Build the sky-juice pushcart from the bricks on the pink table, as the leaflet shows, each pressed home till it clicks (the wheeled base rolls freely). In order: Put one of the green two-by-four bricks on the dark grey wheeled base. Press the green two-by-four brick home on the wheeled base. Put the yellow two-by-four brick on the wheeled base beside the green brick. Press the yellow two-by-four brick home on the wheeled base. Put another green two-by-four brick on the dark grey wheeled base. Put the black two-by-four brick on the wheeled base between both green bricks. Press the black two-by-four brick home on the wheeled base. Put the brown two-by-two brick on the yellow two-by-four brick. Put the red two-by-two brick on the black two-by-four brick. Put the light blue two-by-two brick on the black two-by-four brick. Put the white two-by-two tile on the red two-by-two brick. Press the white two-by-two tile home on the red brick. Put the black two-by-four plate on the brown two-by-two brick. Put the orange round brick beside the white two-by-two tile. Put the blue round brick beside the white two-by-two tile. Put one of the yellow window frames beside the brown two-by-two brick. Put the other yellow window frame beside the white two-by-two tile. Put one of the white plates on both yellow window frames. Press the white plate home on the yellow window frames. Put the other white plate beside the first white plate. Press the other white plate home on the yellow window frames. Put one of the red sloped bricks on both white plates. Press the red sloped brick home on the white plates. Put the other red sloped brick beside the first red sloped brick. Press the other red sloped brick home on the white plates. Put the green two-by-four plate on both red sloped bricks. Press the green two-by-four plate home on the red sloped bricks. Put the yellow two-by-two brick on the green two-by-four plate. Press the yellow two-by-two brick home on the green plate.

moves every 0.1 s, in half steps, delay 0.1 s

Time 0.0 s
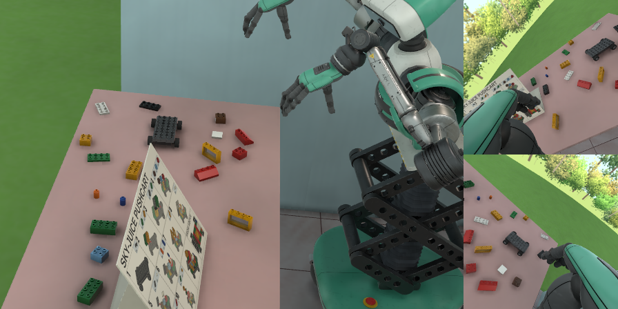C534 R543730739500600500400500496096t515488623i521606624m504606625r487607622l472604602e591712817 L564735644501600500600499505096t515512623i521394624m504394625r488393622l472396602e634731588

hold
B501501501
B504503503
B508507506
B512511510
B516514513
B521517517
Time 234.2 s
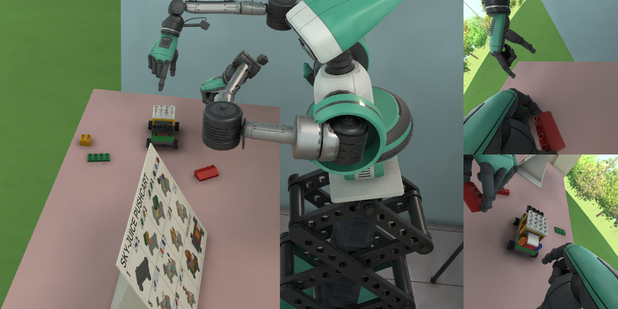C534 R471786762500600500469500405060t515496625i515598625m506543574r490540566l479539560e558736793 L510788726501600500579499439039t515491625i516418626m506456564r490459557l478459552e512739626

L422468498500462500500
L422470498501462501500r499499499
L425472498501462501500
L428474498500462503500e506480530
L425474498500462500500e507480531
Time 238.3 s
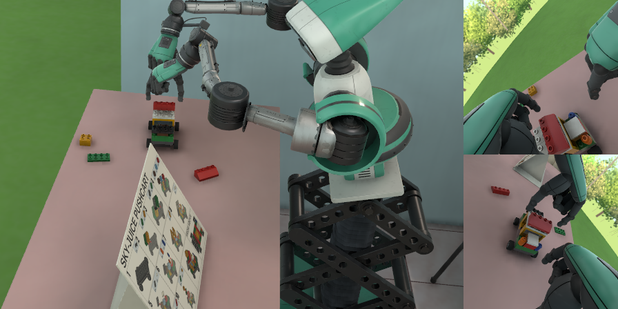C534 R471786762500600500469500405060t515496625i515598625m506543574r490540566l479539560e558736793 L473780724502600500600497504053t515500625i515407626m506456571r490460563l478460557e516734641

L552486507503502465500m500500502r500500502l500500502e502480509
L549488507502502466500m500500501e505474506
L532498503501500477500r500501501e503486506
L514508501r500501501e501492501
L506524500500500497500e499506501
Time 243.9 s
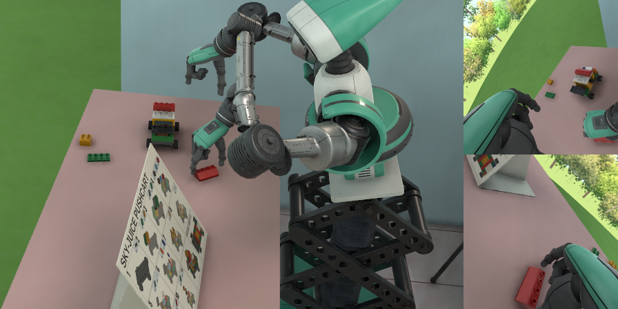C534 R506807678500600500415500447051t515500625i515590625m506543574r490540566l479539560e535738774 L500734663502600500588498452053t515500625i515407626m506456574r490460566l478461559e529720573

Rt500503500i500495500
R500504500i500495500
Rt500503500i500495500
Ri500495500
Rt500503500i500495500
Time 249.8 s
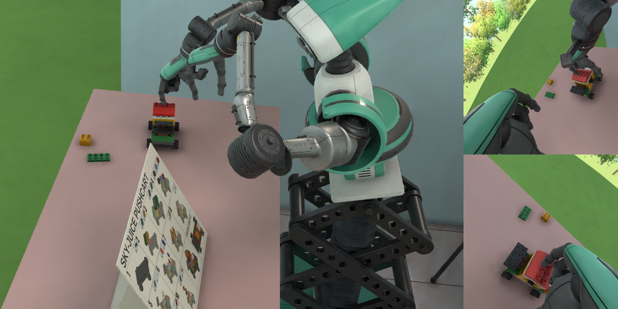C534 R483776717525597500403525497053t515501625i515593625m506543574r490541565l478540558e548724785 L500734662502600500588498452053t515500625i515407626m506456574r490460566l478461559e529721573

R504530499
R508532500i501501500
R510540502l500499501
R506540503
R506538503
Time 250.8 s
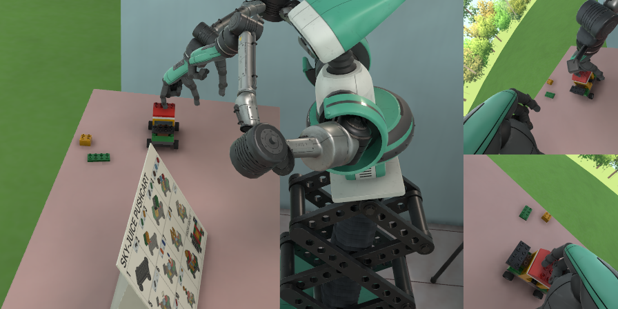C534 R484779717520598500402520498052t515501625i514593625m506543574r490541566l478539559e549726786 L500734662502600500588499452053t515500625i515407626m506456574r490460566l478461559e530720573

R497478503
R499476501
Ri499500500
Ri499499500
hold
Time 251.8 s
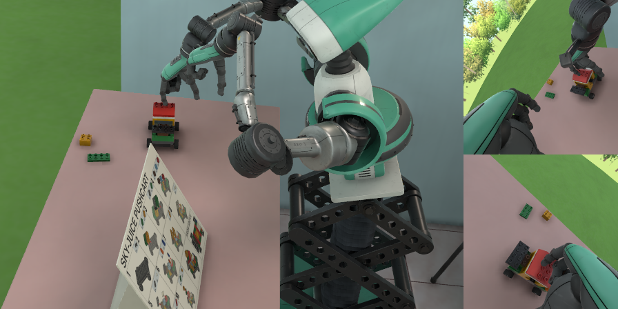C534 R484775717526597500403526498053t515501625i516593626m506543574r490541566l478539559e548725785 L500734663502600500588498452053t515500625i515407626m506456574r490460566l478461559e530720573

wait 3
Rt500498500i500502500
Rt500494500i500506500
Rt500491499i500510498
Rt500490499i500509498
hold
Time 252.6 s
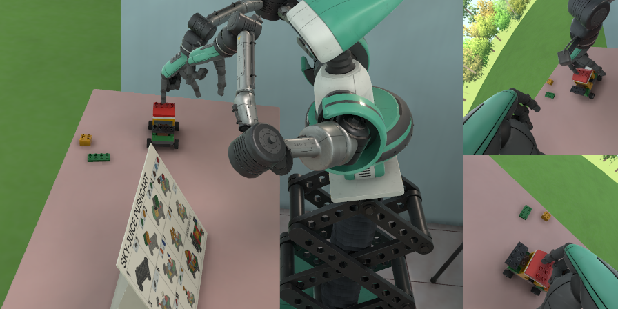C534 R484774717526597500403526498062t515495625i515601625m506543574r490541566l478539559e548725785 L500734663502600500588498452053t515500625i515407626m506456574r490460566l478461559e530720573

Rt500496499
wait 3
R500498500
Rt500510501i500496501
R499496499t500515502i500490502
R497494497t500514500i500489501
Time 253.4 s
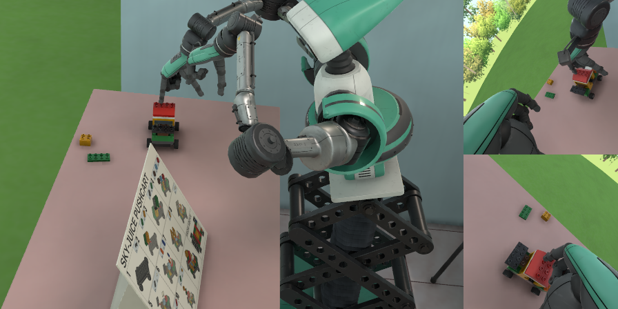C534 R484774717526597500403526498068t515490623i515604624m506543574r490541566l478539559e548725785 L500734663502600500588498452053t515500625i515407626m506456574r490460566l478461559e530720573

R490492495501498501500t500506500i500492500
R475496487501498504500t500503499
R449508474500496508500t500502500e469494472
R427522461498496510500t500508500i500493501m500500499r500500499l500500499e455500460
R417532456499494511500t500501500i500498500m500500501r500499500l501500500e449502449
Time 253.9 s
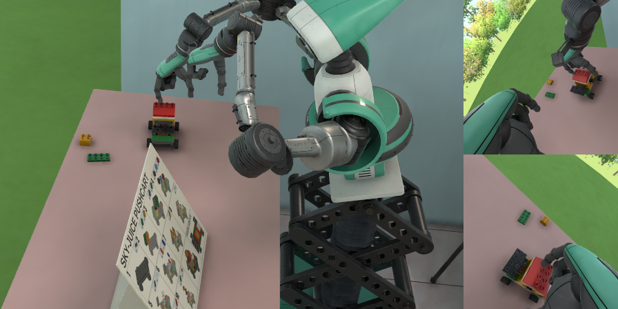C534 R478773715523597501403523496048t515504624i515592625m506543574r490541566l478539559e544724782 L500734663502600500588498452053t515500625i515407626m506456574r490460566l478461559e530720573

R414540453499494511500t500504500i500494500m500500499r500500499l501500499
R414538453499494514500t500496499i500501498m500500501r500500501l500500501
R417542456499494514500t498497499
R417544456499494514500t499496500
R417548456498494513500t500498500
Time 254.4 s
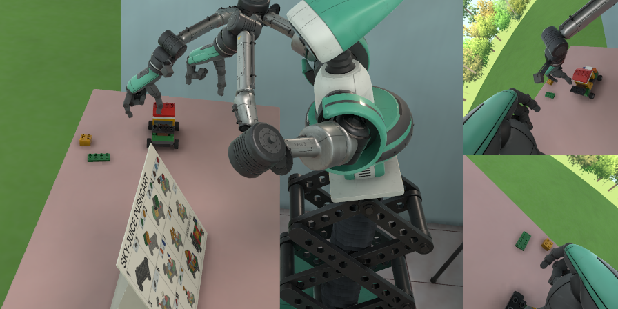C534 R457782703514599502401514491045t515506623i516588624m506543574r490540566l478539560e532727768 L500734663502600500588498452053t515500625i515407626m506456574r490460566l478461559e530720573

R417550456498494513500
R420552459498494513500t501500500e468528432
R423556460498496513500
R434554466498496513500
R453550475498496510500
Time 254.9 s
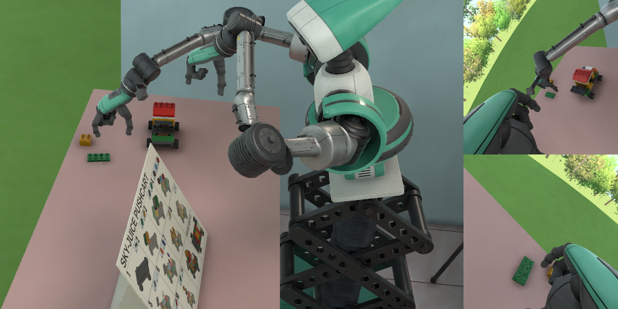C534 R436795693505600501401505486047t515504623i515589624m506543574r490540566l478539560e522735751 L500734663502600500588498452053t515500625i515407626m506456574r490460566l478461559e530720573

R471538486498498507500
R486530494
R494522497500500503500
R497514500
R500508500
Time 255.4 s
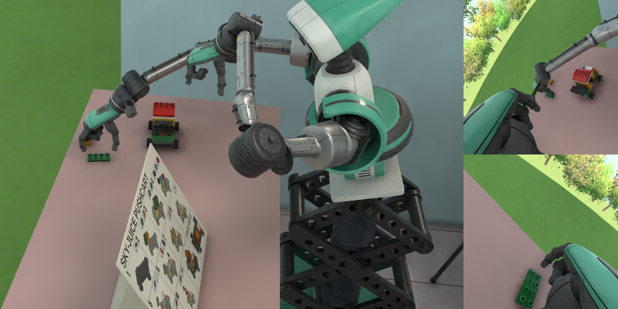C534 R429804689501600500401501484047t515504623i515589624m506543574r490540566l478539560e520741743 L500734663502600500588498452053t515500625i515407626m506456574r490460566l478461559e530720573

hold
hold
hold
R501510501
R501520501
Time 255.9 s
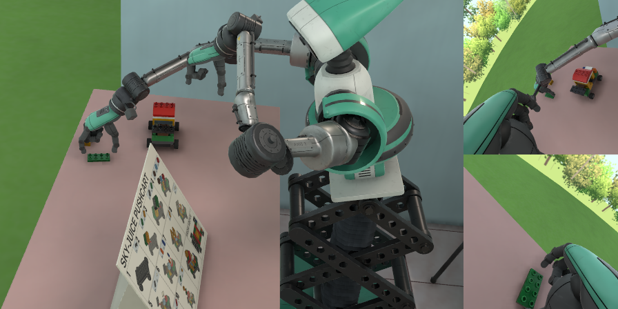C534 R429805689500600500401500484047t515504623i515589624m506543574r490540566l478539560e520742743 L500734663502600500588498452053t515500625i515407626m506456574r490460566l478461559e530720573

R501528501500502500500
R500526500
R500522500
R501516501
Rt498501500
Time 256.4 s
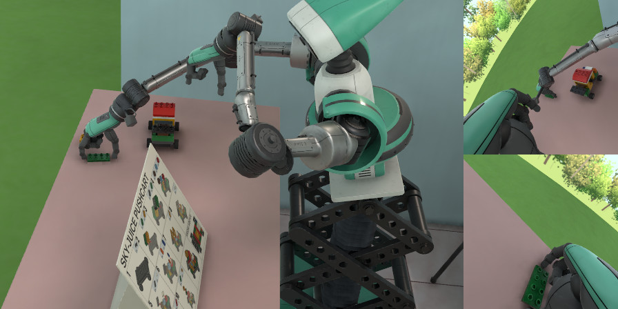C534 R429811689500600500401500485047t515504623i515589624m506543574r490540566l478539560e520745742 L500734663502600500588498452053t515500625i515407626m506456574r490460566l478461559e530720573

Ri499500500
Rt498500500
hold
R500512503i500500501
R500516503t501503496i501495493
R500520503t501505493
R500522503t501505493i500496492
Rt501507491i500496492
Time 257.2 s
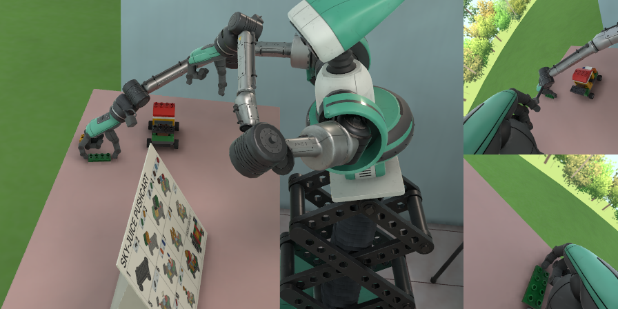C534 R429811689501600500401501485044t514505620i515584618m506543574r490540566l478539560e520745742 L500734663502600500588498452053t515500625i515407626m506456574r490460566l478461559e530720573

Rt501507491i500496492
Rt500504498i500499501
Rt499504503i500496504m500500498r500500498l501500499
Ri501494504m500500497r500500497l501500497
R501502501t500506499i501493498m500500497r500500497
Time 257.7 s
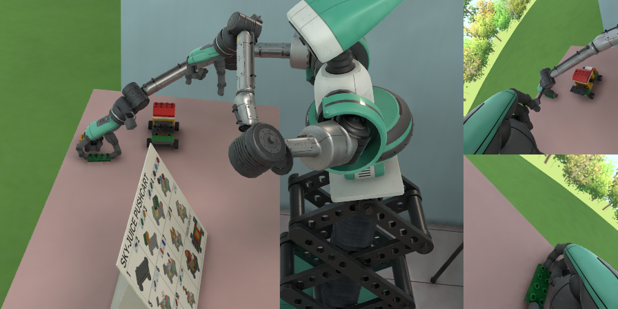C534 R429813689500600500401500485038t515510613i515583614m506543574r490540566l479539560e520746741 L500734663502600500588498452053t515500625i515407626m506456574r490460566l478461559e530720573

R500498503m500500497r500500497l500500497
R501488501m500500497r500500497
R501474501
R500470500i501494499m500500497r500501498l500501498e500480506
Rt500505499r500501498
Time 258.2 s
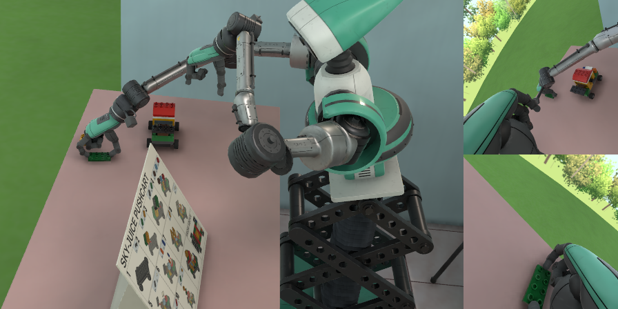C534 R429811690500600500401500485035t515512612i515581613m506543569r490540561l479539556e520745742 L500734663502600500588498452053t515500625i515407626m506456574r490460566l478461559e530720573

Rt500507499i500493499m500500497r500501498l501501498
hold
Rt501508499i501492498m500501497r500501498l500501498
R500496500
R500488500
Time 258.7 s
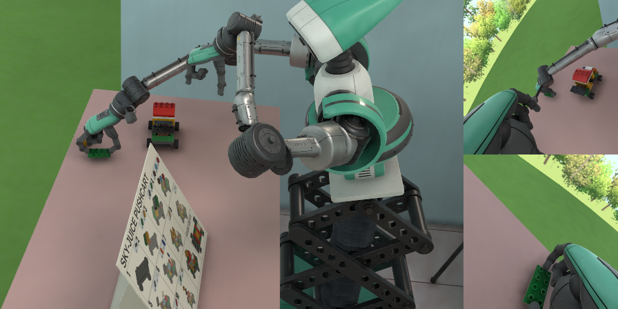C534 R429808690500600500401500485035t515512612i515581613m506544565r490541559l479541553e520743743 L500734663502600500588498452053t515500625i515407626m506456574r490460566l478461559e530720573

R501476501t500508499m500501499r499501498l500501499
R507460505
R512444508
R525426518497502500500
R537418529496504498500e518452559
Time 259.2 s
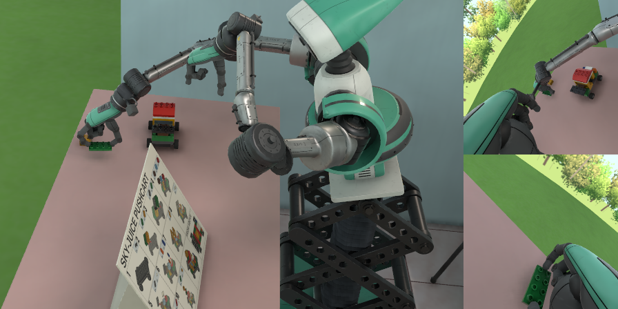C534 R430801690500600500401500485036t515512612i516580612m506545563r490543556l478542551e521739746 L500734663502600500588498452053t515500625i515407626m506456574r490460566l478461559e530720573

R549418539496504498500
R560424545494504497500
R567432550494504497500
R573440553494506497500
R575450556494506497500
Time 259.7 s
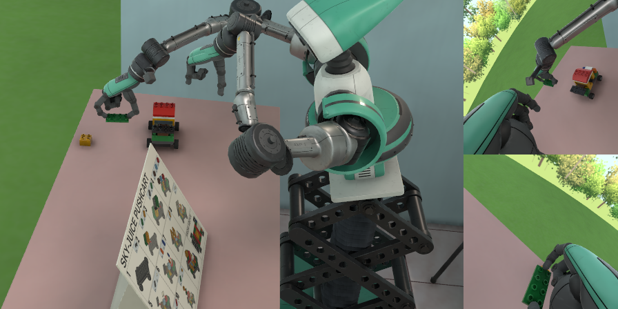C534 R442782699500600496401500488036t515512612i516580612m506545563r490543556l478542551e528729763 L500734663502600500588498452053t515500625i515407626m506456574r490460566l478461559e530720573

R579458558492506497500e562484577
R582470561493506495500e567490574
R582482561493506495500e572500570
R572500556494506497500e567510558
R560516545494504497500e559514547
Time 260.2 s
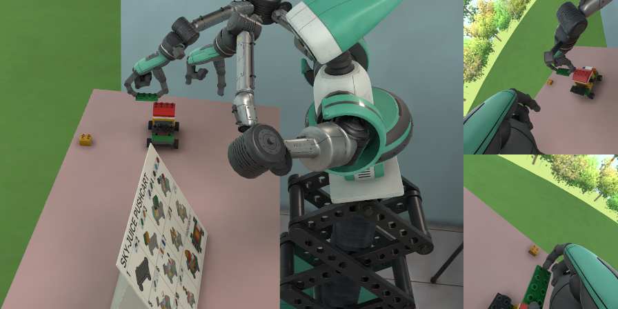C534 R462772714501600490400500494036t515512612i516580612m506545563r490543556l478542551e544727783 L500734663502600500588498452053t515500625i515407626m506456574r490460566l478461559e530720573

R544528530e542514532
R525528518497502497500
R514526509499502499500
R507522505
R503514500
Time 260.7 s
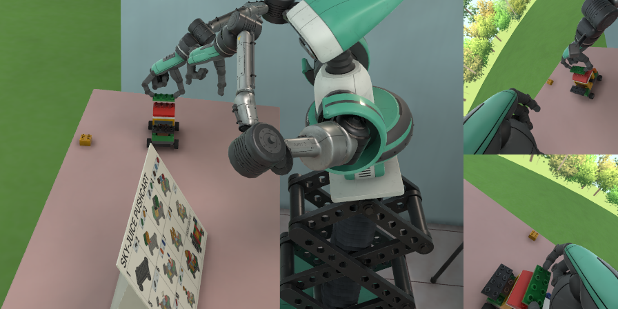C534 R472778721502599487400502497036t515512612i516580612m506545563r490543556l478542551e554730790 L500734663502600500588498452053t515500625i515407626m506456574r490460566l478461559e530720573

R500510500
hold
hold
hold
R501504501
R501510501
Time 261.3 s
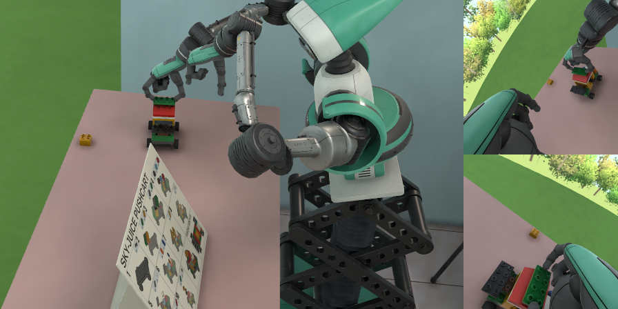C534 R472780721502599487400502496036t515512612i516580612m506545563r490543556l478542551e554731790 L500734663502600500588498452053t515500625i515407626m506456574r490460566l478461559e530720573

R501514501
R500512500
hold
hold
hold
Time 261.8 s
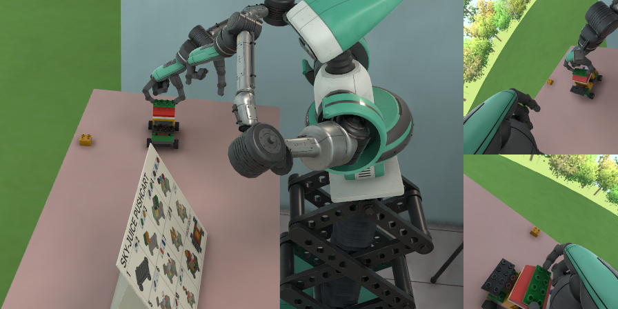C534 R472783721502599487400502496036t515512612i516580612m506545563r490543556l478542551e554732791 L500734663502600500588498452053t515500625i515407626m506456574r490460566l478461559e530720573

hold
hold
R501502499
hold
hold
R501502501
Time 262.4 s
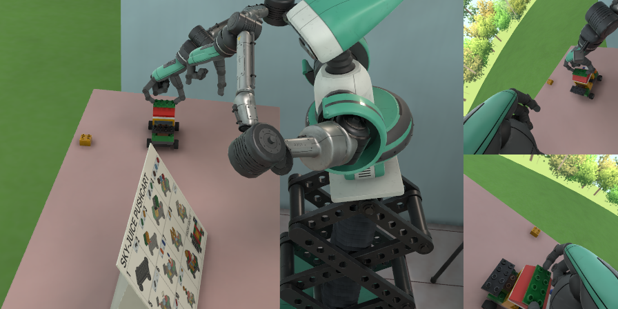C534 R472783721502599487400501496036t515512612i516580612m506545563r490543556l478542551e554732790 L500734663502600500588498452053t515500625i515407626m506456574r490460566l478461559e530720573

hold
hold
Rt500508500
Rt500504500i500496499
R500500500t500499500i500500501
Rt500499502i500501502
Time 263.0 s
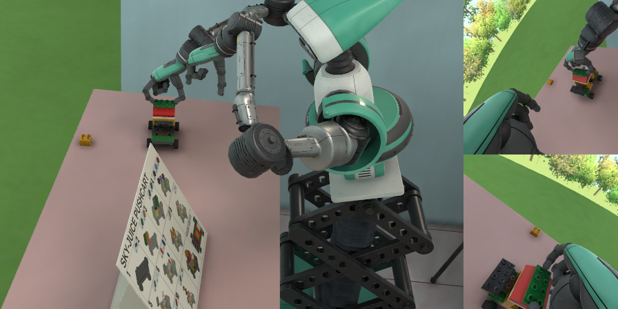C534 R472783721502599487400501496036t515512612i515581612m506545563r490543556l478542551e554732791 L500734663502600500588498452053t515500625i515407626m506456574r490460566l478461559e530720573

Rt500498503i500502503
Rt500498504i500503505
R501498501t500497505i500504506
R500494500t500493509i500510511m500499504r500499504l500500502
R500486500t497492508m500498507l501498505
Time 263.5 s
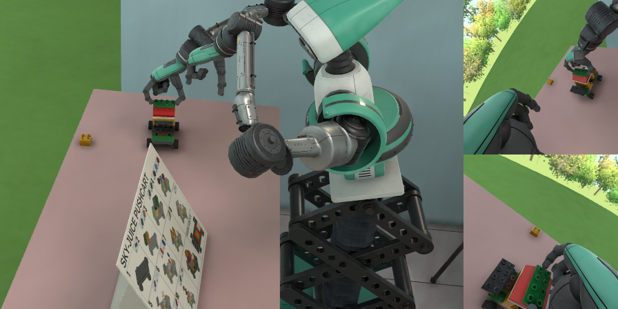C534 R472783721502599487400502496042t515508617i515585618m506545563r490543556l478542551e554732791 L500734663502600500588498452053t515500625i515407626m506456574r490460566l478461559e530720573

R500472500t501495504i500505503m500498508r501497504l500499503
R506464500503500497500t503498501m500500506r500499505l501498505
R521466500508498488500t503499500i500500499m500500504r500499505
R541478498515498475500t500499500r500501503
R551484497519498467500r500500502l500500502e480474483
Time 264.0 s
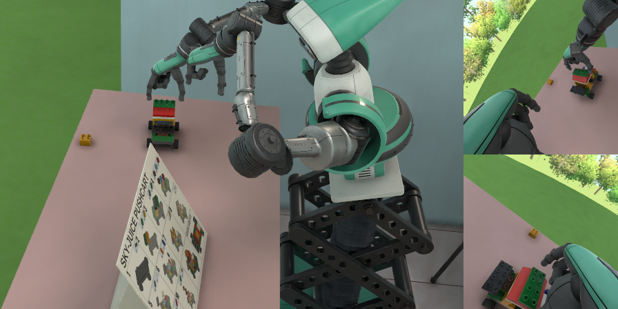C534 R474777721505599489400505496052t516501625i515593626m506543573r490540564l479539558e554729790 L500734663502600500588498452053t515500625i515407626m506456574r490460566l478461559e530720573

R550488498519498467500e480470481
R531498499512500478500
R514508498505500490500
R507528499
R504532502
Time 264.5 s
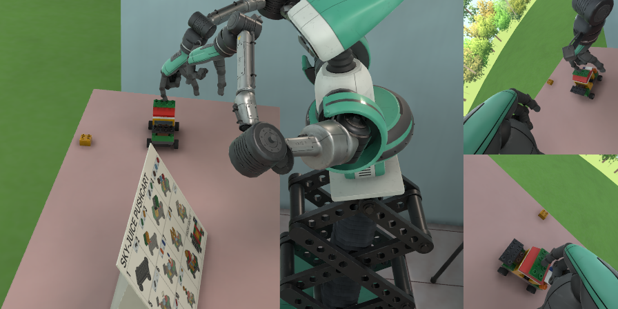C534 R484775721526597500403526497053t515500624i515593625m506543574r490540566l478539560e550725787 L500734662502600500588498452053t515500625i515407626m506456574r490460566l478461559e530719573

R506534503
R508540503
R508540500
R507540502
hold
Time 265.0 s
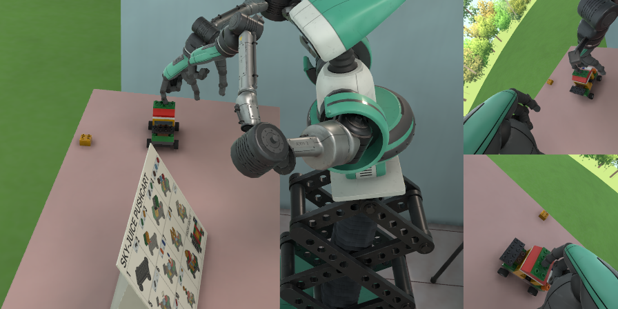C534 R484778721521598500402521497053t515500624i514593625m506543574r490540566l478539560e552727788 L501734662502600500588499452053t515500625i515407626m506456574r490460566l478461559e530719573

R505536506 L494500503
R504522504i502502501
R501504504
R497490503i502502501
R496478501
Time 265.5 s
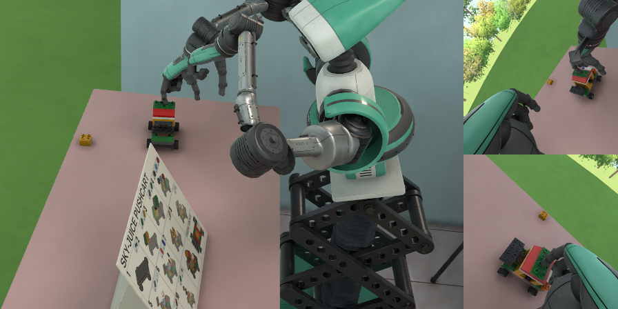C534 R484777721522598500402522497053t515500624i515593626m506543574r490540566l478539560e552727788 L500734662502600500588498452053t515500625i515407626m506456574r490460566l478461559e530720573

R497478500i500501500
Ri499499500
Ri499499499
hold
hold
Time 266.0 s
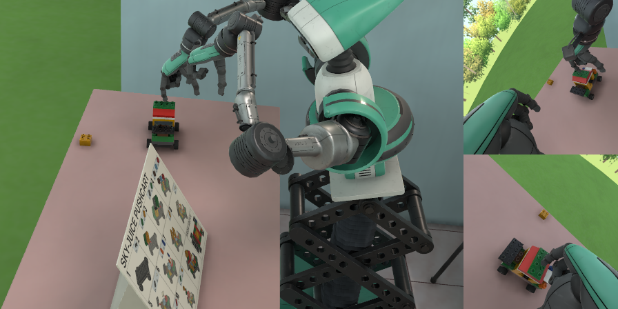C534 R484774721526597500403526497053t515500624i515594626m506543574r490540566l478539560e550725787 L500734663502600500588498452053t515500625i515407626m506456574r490460566l478461559e530719573

R500492500
R503484500
hold
R500496500
hold
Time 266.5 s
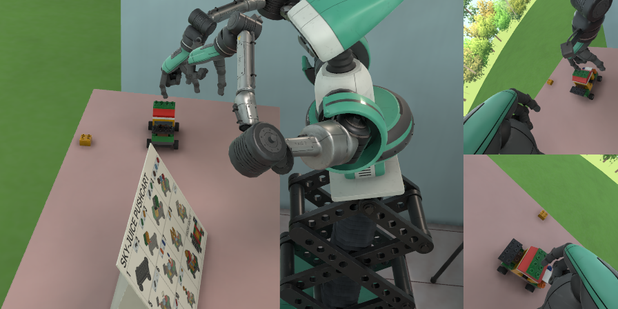C534 R484772721526597500403526497053t515500624i515594625m506543574r490540566l478539560e550725787 L500734663502600500588498452053t515500625i515407626m506456574r490460566l478461559e530719573

hold
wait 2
Rt500497500i500503500
Rt500492500i500508500
Rt500489499i500510499
Rt500491498i500508498
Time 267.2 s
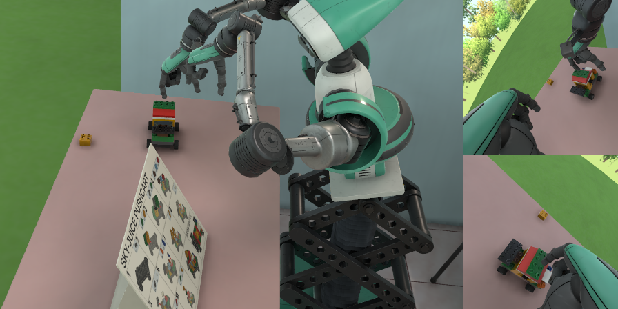C534 R484772721526597500403526497059t515497625i515598625m506543574r490540566l478539560e550725787 L500734663502600500588498452053t515500625i515407626m506456574r490460566l478461559e530719573

Ri500504499
hold
Rt500499500
hold
Rt500503501i500499500
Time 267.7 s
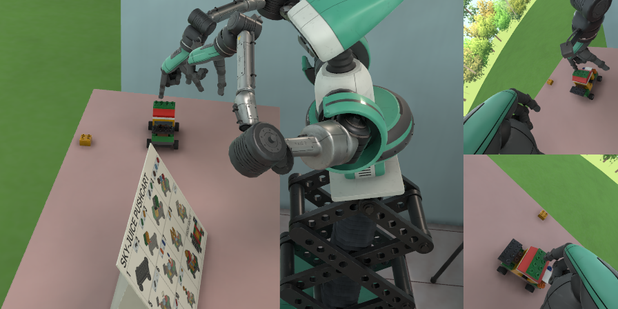C534 R484772721526597500403526497072t515488623i515606624m506543574r490540566l478539560e550725787 L500734663502600500588498452053t515500625i515407626m506456574r490460566l478461559e530719573

R500496500t500512502i500494502
R500494500t500511501i500489501
R492486497t500513500i500485501
R480480496500500503500t500511500i500488500
R454476491500500506500t500511500i500489500e476486479
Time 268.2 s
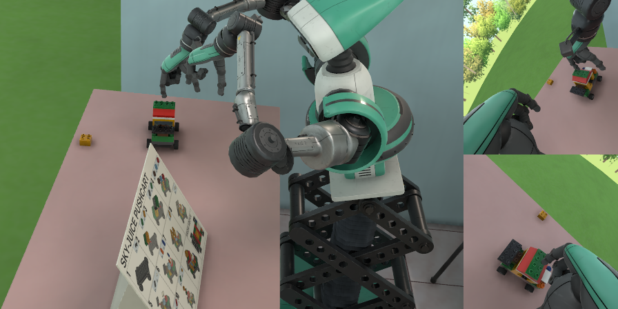C534 R483771721526597500403526497053t515500624i515593625m506543574r490540566l478539560e550725786 L500734663502600500588498452053t515500625i515407626m506456574r490460566l478461559e530719573

R424478485501502510500i500493500e462480464
R402488478499502511500t500518499i501483499m500500498r500500498l501500498
R392496477499502514500t500501500i500499500m500500501r500500501l501500500
R395518477499502514500t500510499i500490499m500500499r500500499l500500499
R395528477501502513500t500493500i500506500m500500501r500500501l500500501
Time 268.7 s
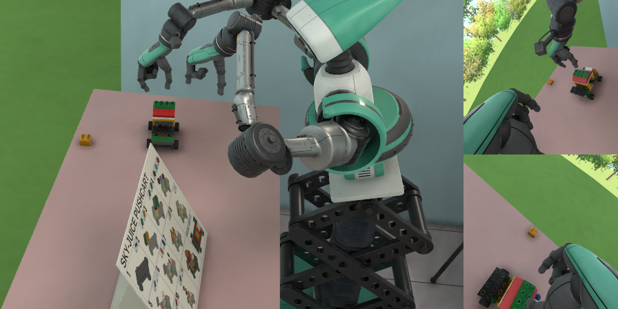C534 R464767717519598500402519498026t515518624i516576625m506543573r490540565l479539559e540722777 L500734663502600500588498452053t515500625i515407626m506456574r490460566l478461559e530720573

R396538478501502513500i500505500e449518438
R399542478499502514500e453518437
R403550480499502514500e458526436
R406558480499502514500e458534430
R412568480501500513500
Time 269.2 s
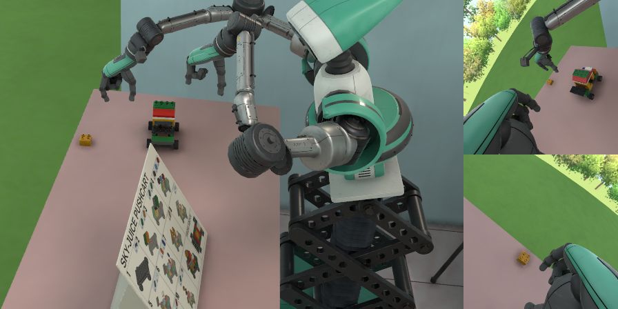C534 R438776712509600500400509499036t515512624i515582625m506543574r490540566l479539560e528726761 L500734663502600500588498452053t515500625i515407626m506456574r490460566l478461559e530720573

R416576482499500511500
R433574485501502510500
R451568491500502508500
R471552494
R485538498
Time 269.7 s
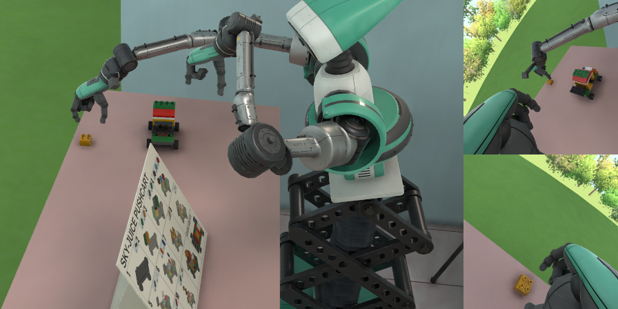C534 R419794708502600500400502500036t515511624i515582625m506543574r490540566l479539560e520738743 L500734663502600500588498452053t515500625i515407626m506456574r490460566l478461559e530720573

R493524498500500503500
R497516500
R500508500
hold
hold
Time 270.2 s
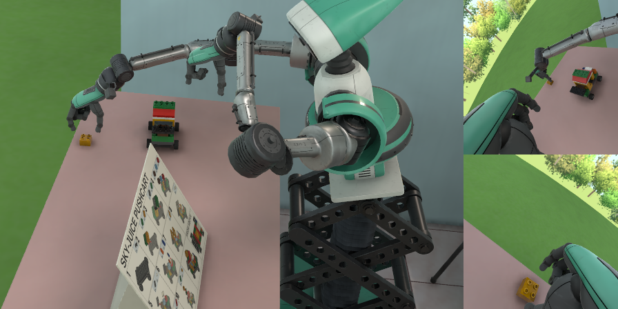C534 R417800707500600500400500500036t515511624i515582625m506543574r490540566l479539560e519742739 L500734663502600500588498452053t515500625i515407626m506456574r490460566l478461559e530720573

R500502500t500502500i500499500
R500514503501502501500t500506500i500495500
R500526506t500506500
R500534506500504500500t500505500i500495500
R500532503t500504500i500495500
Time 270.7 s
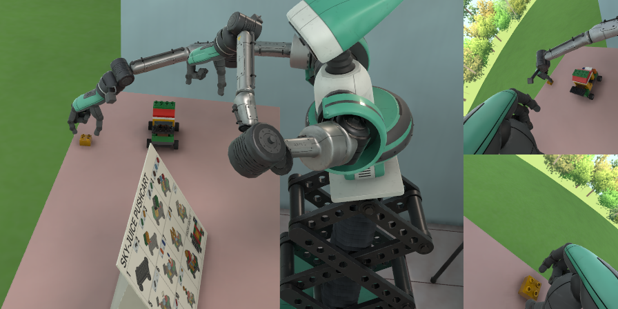C534 R416804708500600500400500502028t515517624i515577625m506543574r490540566l479539560e520744739 L500734663502600500588498452053t515500625i515407626m506456574r490460566l478461559e530720573

R500528500
R500520500t500503500i500496500
R500510500t500504500i500496500
Ri500496500
Rt500504500i500496500
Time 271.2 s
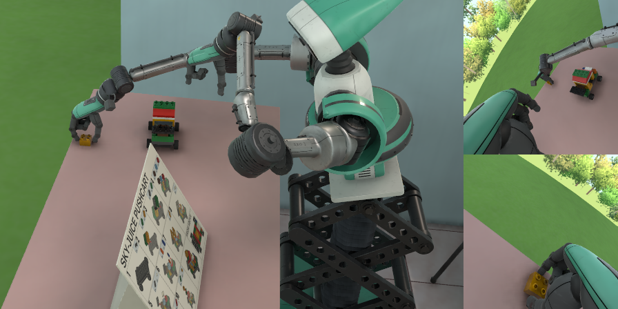C534 R416809708500600500400500503021t515522624i515571625m506543574r490540566l479539560e520746737 L500734663502600500588498452053t515500625i515407626m506456574r490460566l478461559e530720573

Rt500504500i500496500
Rt500504500i500496500
Rt499500500i500499500
Rt500505499i500495499r500500499l500500499
R501492501t501510498i501490498m500500497r500500497l500500497
R501482501t501513497i501488497
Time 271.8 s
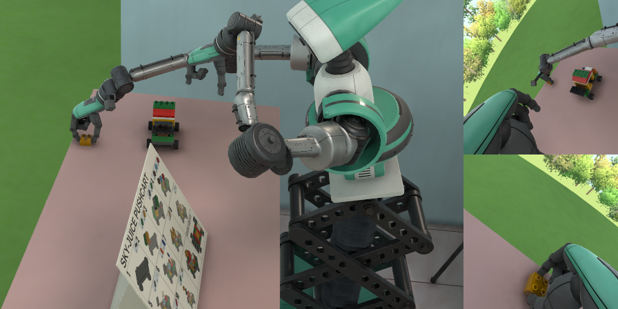C534 R416809708500600500400500502016t515524624i515568626m506543574r490540566l479539559e520746737 L500734663502600500588498452053t515500625i515407626m506456574r490460566l478461559e530720573

R504466502m500500497r500500497l501501497e501474516
R511450501t501513497i502487497m500500497r500500497l501501498
R522430504m500500497l501501498
R541416509m500500497r500500497l500500498
R557408513500498500500m500500497l500500498
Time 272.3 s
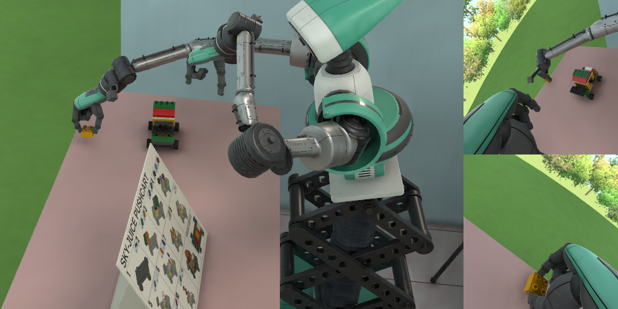C534 R419800709500600500400500503015t515526624i516567626m507543569r490540561l479540555e520740743 L500734663502600500588498452053t515500625i515407626m506456574r490460566l478461559e530720573

R571412516m500500497r500501497l500500498
R583420517e540448583
R588430517500498497500m500501497r500501498l500501498e546454577
R593438519e550464573
R597444520500496497500e552474569
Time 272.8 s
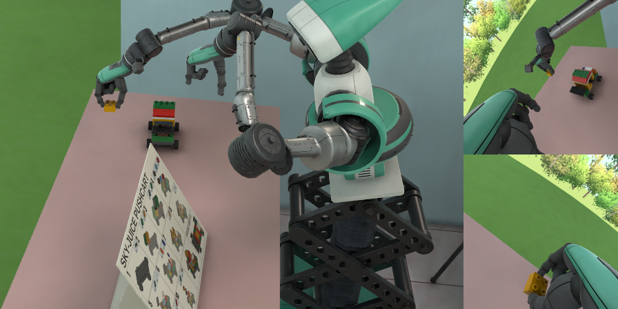C534 R436779712499600500400499501015t515526624i516567626m507544565r490541557l479541552e529727764 L500734663502600500588498452053t515500625i515407626m506456574r490460566l478461559e530720573

R601452522m500501499r499501499e560476569
R604462522
R600476520
R591498520500498497500r500502499
R570514515
